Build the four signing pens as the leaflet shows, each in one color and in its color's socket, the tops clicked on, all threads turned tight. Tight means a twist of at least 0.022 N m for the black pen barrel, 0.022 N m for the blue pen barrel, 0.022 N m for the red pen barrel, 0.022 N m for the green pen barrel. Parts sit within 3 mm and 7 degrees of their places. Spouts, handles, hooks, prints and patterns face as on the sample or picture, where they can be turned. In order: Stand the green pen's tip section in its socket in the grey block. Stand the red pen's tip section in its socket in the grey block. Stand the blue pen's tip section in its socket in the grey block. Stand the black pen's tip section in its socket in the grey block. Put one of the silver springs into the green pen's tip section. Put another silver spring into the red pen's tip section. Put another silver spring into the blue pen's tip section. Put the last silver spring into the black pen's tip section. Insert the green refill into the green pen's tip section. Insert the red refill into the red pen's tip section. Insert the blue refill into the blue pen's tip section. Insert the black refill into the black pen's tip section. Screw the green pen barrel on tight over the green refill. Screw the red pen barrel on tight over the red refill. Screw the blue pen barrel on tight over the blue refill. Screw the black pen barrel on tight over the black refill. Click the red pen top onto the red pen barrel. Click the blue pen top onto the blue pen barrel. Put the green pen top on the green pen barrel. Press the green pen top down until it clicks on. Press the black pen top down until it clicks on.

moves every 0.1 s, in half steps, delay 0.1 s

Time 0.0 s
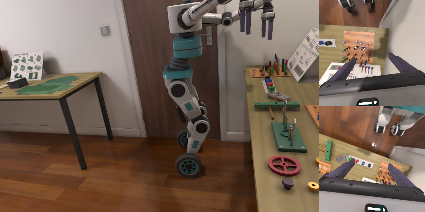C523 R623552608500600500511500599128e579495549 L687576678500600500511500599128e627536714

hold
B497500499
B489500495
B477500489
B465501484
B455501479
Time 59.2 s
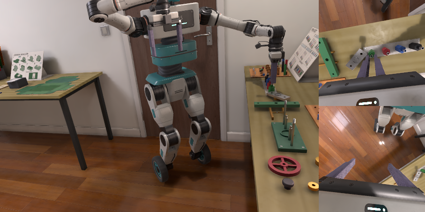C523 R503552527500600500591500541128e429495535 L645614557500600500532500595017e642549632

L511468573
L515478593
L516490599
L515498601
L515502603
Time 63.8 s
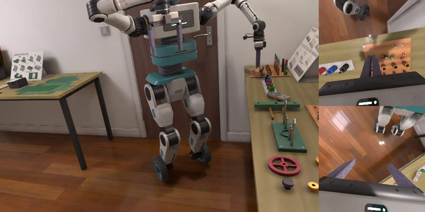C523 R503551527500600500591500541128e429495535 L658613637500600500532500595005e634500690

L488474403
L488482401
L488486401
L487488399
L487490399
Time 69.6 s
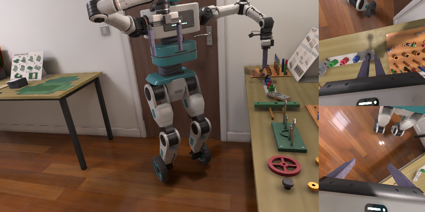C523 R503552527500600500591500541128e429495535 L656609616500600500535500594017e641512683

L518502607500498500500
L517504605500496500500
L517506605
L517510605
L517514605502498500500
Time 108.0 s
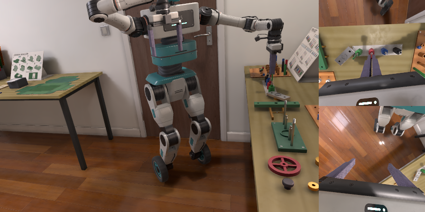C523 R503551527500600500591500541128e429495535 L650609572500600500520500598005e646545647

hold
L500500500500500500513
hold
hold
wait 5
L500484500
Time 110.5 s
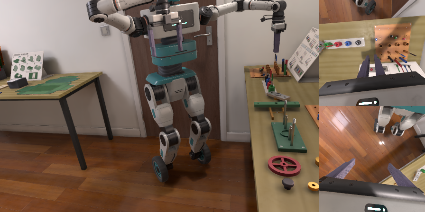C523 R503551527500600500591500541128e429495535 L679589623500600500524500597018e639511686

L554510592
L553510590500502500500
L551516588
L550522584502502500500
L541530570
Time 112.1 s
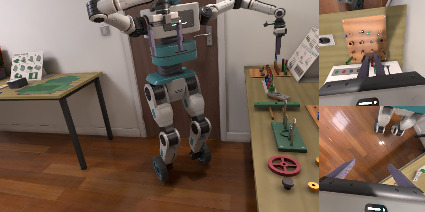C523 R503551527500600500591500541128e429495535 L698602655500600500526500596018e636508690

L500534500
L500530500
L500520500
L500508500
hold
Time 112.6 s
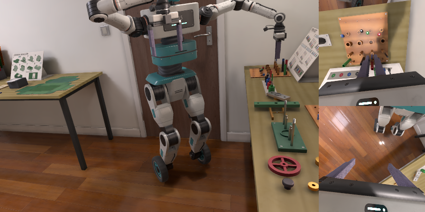C523 R503551527500600500591500541128e429495535 L698609655500600500526500596018e638510689

hold
hold
L500500500500500500483
hold
hold
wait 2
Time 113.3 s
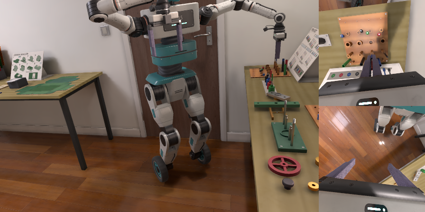C523 R503551527500600500591500541128e429495535 L698609656500600500526500596005e638510689

hold
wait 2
L500484498
L500462498
L500430498
L500408498
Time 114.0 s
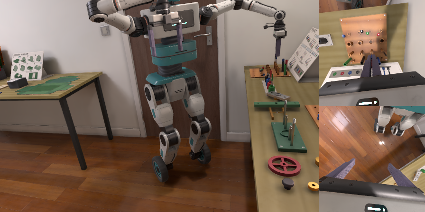C523 R503551527500600500591500541128e429495535 L698603655500600500526500596005e637509690

L495398495
L487402482
L469430453
L451462424
L443488411
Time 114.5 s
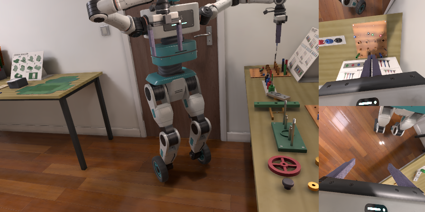C523 R503551527500600500591500541128e429495535 L691579645501600500526500596005e633502693

L442500407
L440506407
L440508407
L441510409
L442512409
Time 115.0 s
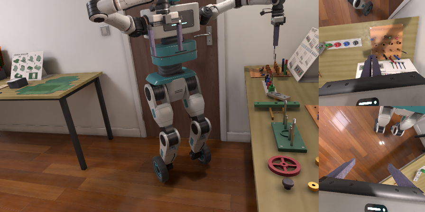C523 R503551527500600500591500541128e429495535 L677580622501600500526500596005e638507688

L442512407
L440512407
L442516409
L445522413
L452532426e511556429
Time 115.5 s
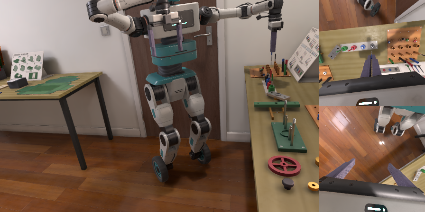C523 R503551527500600500591500541128e429495535 L659585595500600500526500596005e647530668

L463538444500502500500
L480536467
L492530489
L500518498
L500512502
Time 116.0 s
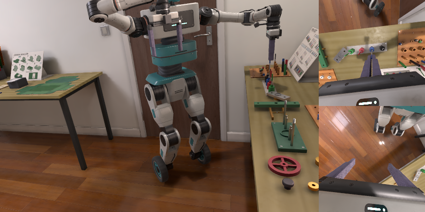C523 R503551527500600500591500541128e429495535 L654592587500600500527500596005e647536661

hold
L500514502
hold
hold
hold
L500510502
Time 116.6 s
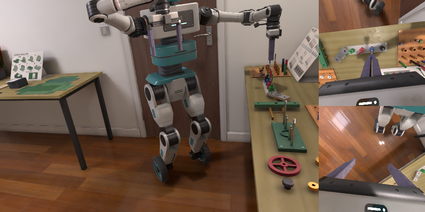C523 R503552527500600500591500541128e429495535 L654592587500600499527501596005e647536661

L500504502
L500500500
L500498500
L502496500
hold
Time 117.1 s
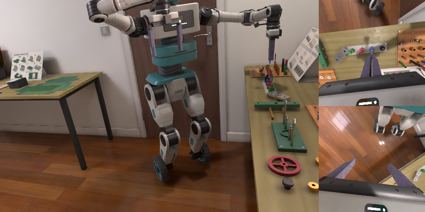C523 R503552527500600500591500541128e429495535 L654592587500600500527500596005e647536661

L502498502
L502500502
hold
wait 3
L500502500
L500506500
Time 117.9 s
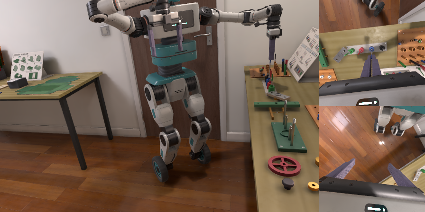C523 R503551527500600500591500541128e429495535 L655591587500600500527500596005e647536661

L500508500
L500506500
L500504500
L498504500
L498504500
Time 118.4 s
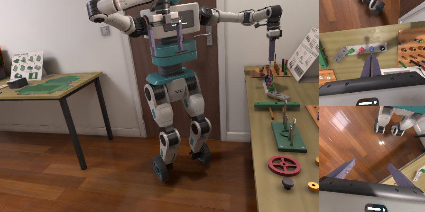C523 R503551527500600500591500541128e429495535 L655593587500600500527500596005e647536661

L498502500
hold
hold
hold
hold
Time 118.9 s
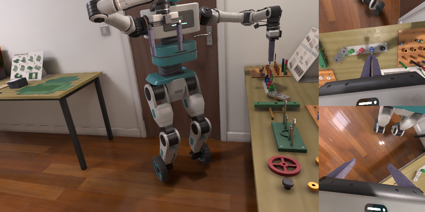C523 R503551527500600500591500541128e429495535 L654593587500600500527500596005e647536661

hold
L500502500
L500504500
L500508500
L500510500
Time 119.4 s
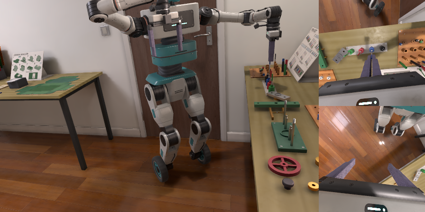C523 R503551527500600500591500541128e429495535 L654594587500600500527500596005e647536661

L500512500
L500512498
L500512498
L500510500
L500508502
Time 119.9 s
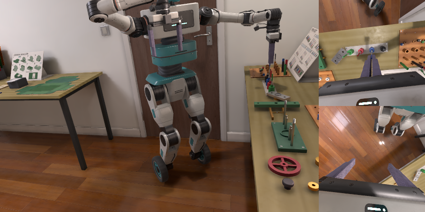C523 R503551527500600500591500541128e429495535 L654597587500600500527500596005e647537661

L502508502
L502508500
L500506500
hold
L500502500
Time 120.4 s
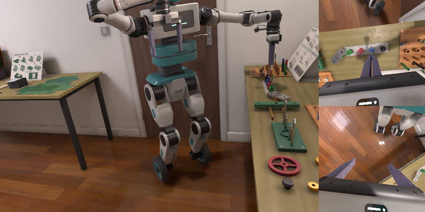C523 R503551527500600500591500541128e429495535 L655599587500600500527500596005e647537662

hold
hold
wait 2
L498500500
L498502500
L498506500
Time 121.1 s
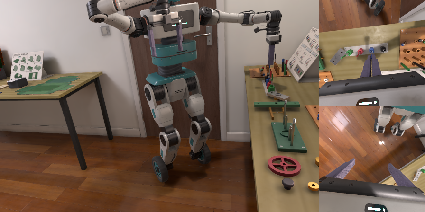C523 R503551527500600500591500541128e429495535 L654599587500600500527500596005e647537662

L500510500
L500510498
L500510498
L500510500
L500510500
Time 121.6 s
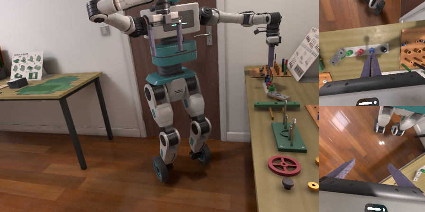C523 R503551527500600500591500541128e429495535 L654602587500600500527500596005e647538662

L502510500
L500510500
L500510500
L500510500
L500510500
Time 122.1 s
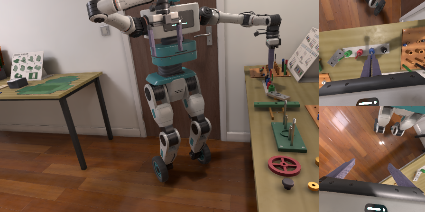C523 R503551527500600500591500541128e429495535 L654605587500600500527500596005e647539662

L500508500
L500508500
L500510502
L500512502
L500510500
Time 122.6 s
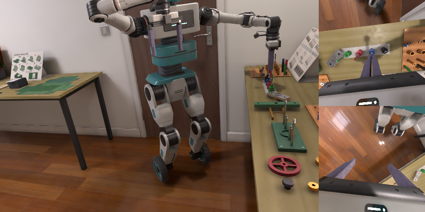C523 R503551527500600500591500541128e429495535 L654608587500600500527500596005e646539662

L500508500
hold
hold
hold
L500498500500502500513
hold
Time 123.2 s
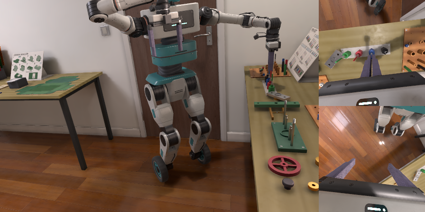C523 R503551527500600500591500541128e429495535 L654609587500600500528500596005e646539662

L500500498500500500500
hold
hold
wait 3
L500484500
L500466502
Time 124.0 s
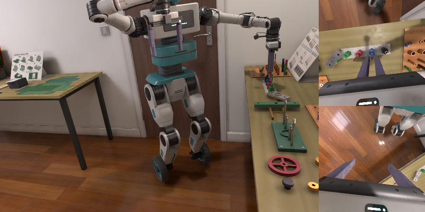C523 R503551527500600500591500541128e429495535 L654608587500600500528500596018e646539662

L503440504
L506420509
L518420533
L533438559
L545462577
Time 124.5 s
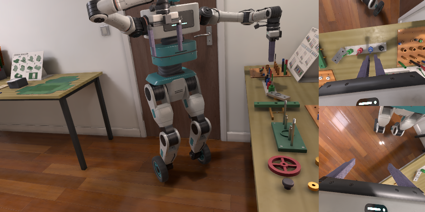C523 R503552527500600500591500541128e429495535 L656592590500600500528500596018e647534665

L550482584
L553494588
L553502588
L553506588
L553508588
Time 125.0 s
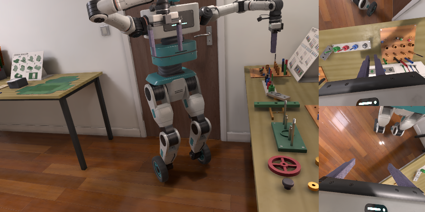C523 R503551527500600500591500541128e429495535 L671587615500600500528500596018e640510685

L553508590
L553508590
L553508588
L553508588
L553510588
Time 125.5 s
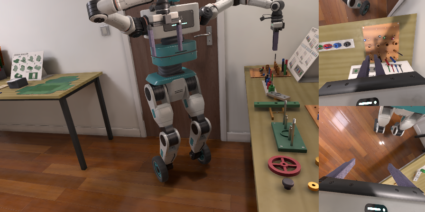C523 R503551527500600500591500541128e429495535 L685589640500600499528501596018e634501692

L551512588
L551516586
L550522582
L541532568
L529538549
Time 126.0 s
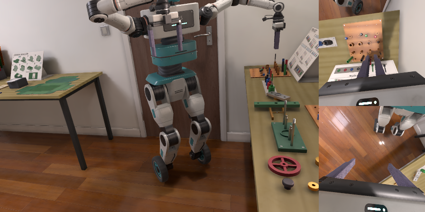C523 R503551527500600500591500541128e429495535 L698593662500600500528500596018e634502693

L517532527
L506524509
L500514502
hold
hold
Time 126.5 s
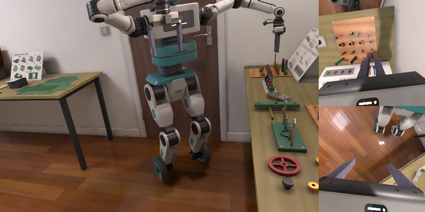C523 R503551527500600500591500541128e429495535 L702601669500600500528500596018e636506691

hold
L500506500
L500516500
L500528498
L500534500
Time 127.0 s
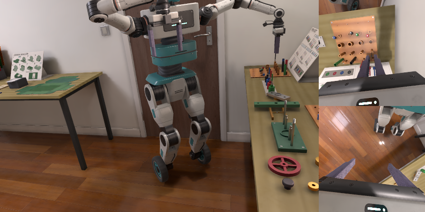C523 R503551527500600500591500541128e429495535 L702604669500600500528500596018e636507691

L502528500
L500518500
L500510500
hold
L500500500
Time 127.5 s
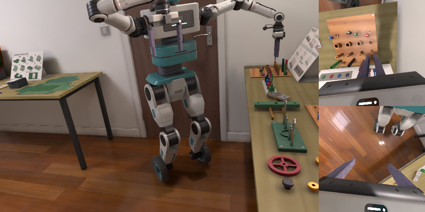C523 R503551527500600500591500541128e429495535 L702609669500600500528500596018e637509689

hold
L500498500500500500483
hold
hold
hold
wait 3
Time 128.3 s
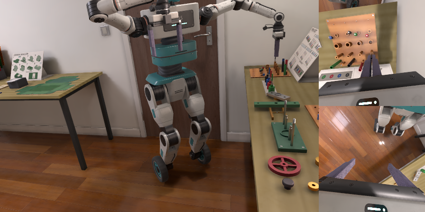C523 R503551527500600500591500541128e429495535 L702609669500600500528500596005e637509689

hold
L500484500
L500464500
L500434500
L498410498
L495398495
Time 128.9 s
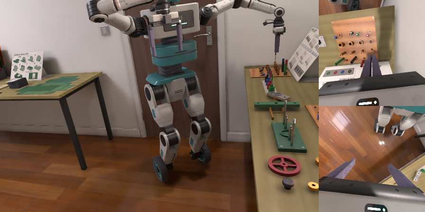C523 R503551527500600500591500541128e429495535 L702595669501600500528500596005e634504692

L489404484
L472430456
L452460428
L443484413
L441498411
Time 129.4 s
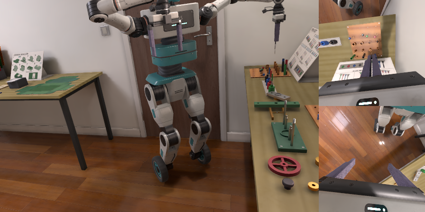C523 R503552527500600500591500541128e429495535 L693579654501600501528499596005e630497694

L441506409
L442508409
L442510409
L441512409
L441512411
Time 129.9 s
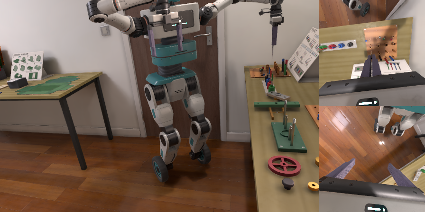C523 R503551527500600500591500541128e429495535 L677581629501600500528499596005e635500690

L441512411
L443518411
L446524414
L454532427
L465538445
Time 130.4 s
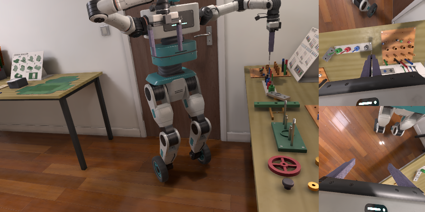C523 R503551527500600500591500541128e429495535 L663586608500600500528500596005e642513681

L480536469
L494528491
L500518500
L500510502
L500504500
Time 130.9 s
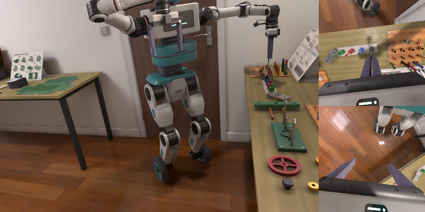C523 R503551527500600500591500541128e429495535 L660593602500600500528500596005e645523676

L500502500
hold
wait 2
L500502500500498500500
L500504500500496500500
L500506500500494500500
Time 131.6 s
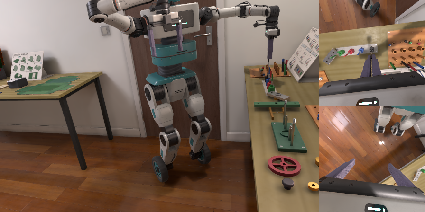C523 R503551527500600500591500541128e429495535 L660594602500600500527500596005e645523676

L500508500500492500500
L500510500
L500512500500498500500
L500512500
L500510500
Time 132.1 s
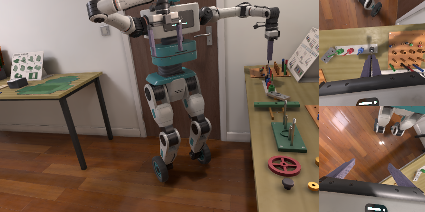C523 R503551527500600500591500541128e429495535 L660597602500600500523500597005e645524676

L500510500
L500512500
L500512500
L500510500
L500510500
